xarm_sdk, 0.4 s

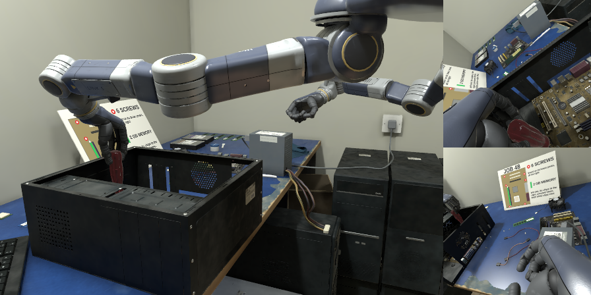R 564 -64 215, -59 58 -56, 74 67 -9, 8, tips 18 30 106, 18 64 108, 7 43 74, -10 40 66, -21 40 59. L 459 584 187, 3 -2 -100, -68 73 -4, 23, tips 15 -28 125, 20 -68 126, 4 -64 125, -13 -59 121, -28 -61 109. Base. Camera -421 692 411, 88 -40 -24, -42 -91 -2
right.set_servo_cartesian([563.6, -63.7, 215.2, -170.8, -55.2, 124.7])
right.set_gripper_position(71)
right.move_thumb(17.6, 30.4, 106.5)
right.move_index(17.6, 63.8, 107.9)
right.move_middle(6.6, 43.1, 74.4)
right.move_ring(-9.7, 40.1, 65.8)
right.move_little(-21.0, 39.6, 59.5)
left.set_servo_cartesian([458.7, 583.6, 186.6, -178.0, 0.2, -136.7])
left.set_gripper_position(202)
left.move_thumb(14.8, -28.1, 124.6)
left.move_index(20.1, -67.6, 125.8)
left.move_middle(3.7, -64.1, 125.1)
left.move_ring(-12.9, -59.0, 121.4)
left.move_little(-27.6, -60.8, 108.8)
base.move(0.0, 0.0, 0.0)

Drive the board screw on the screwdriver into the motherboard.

right.set_servo_cartesian([565.3, -63.4, 214.4, -170.9, -55.2, 124.7])
right.set_gripper_position(74)
right.move_thumb(17.6, 29.6, 106.6)
right.move_index(17.5, 63.7, 107.8)
right.move_middle(6.6, 43.2, 74.6)
right.move_ring(-9.7, 40.4, 64.9)
right.move_little(-21.7, 39.6, 58.9)
left.set_servo_cartesian([458.7, 584.9, 201.6, -178.6, 0.0, -117.2])
left.set_gripper_position(69)
left.move_thumb(17.8, -56.0, 114.6)
left.move_index(19.6, -44.6, 117.9)
left.move_middle(4.4, -58.8, 123.2)
base.move(0.1, 0.1, 0.0)
